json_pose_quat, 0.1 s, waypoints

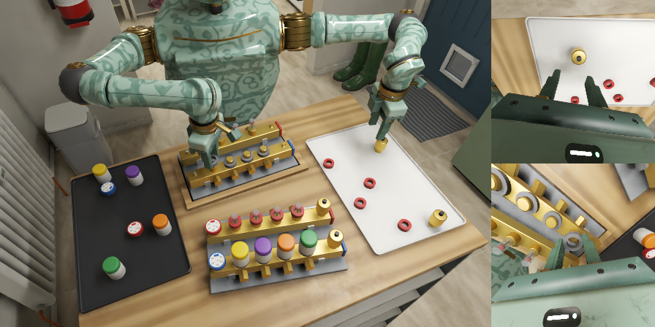R 487 -49 104, 0 0 -100, 91 -41 0, 34. L 432 417 98, 0 -2 -100, 100 2 0, 47. Base. Camera 1056 15 767, -63 3 -78, 10 99 -4
{"right": {"position": [0.487, -0.049, 0.104], "rotation": [0.001, 0.840, 0.543, -0.003], "gripper": 0.034}, "left": {"position": [0.432, 0.417, 0.098], "rotation": [0.008, 0.701, 0.713, -0.008], "gripper": 0.047}, "base": [0.000, 0.000, 0.000]}

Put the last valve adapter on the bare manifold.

{"right": {"position": [0.488, -0.049, 0.104], "gripper": 0.024}, "left": {"position": [0.437, 0.438, 0.087], "rotation": [0.003, 0.660, 0.751, -0.004]}, "base": [0.000, -0.001, 0.000]}
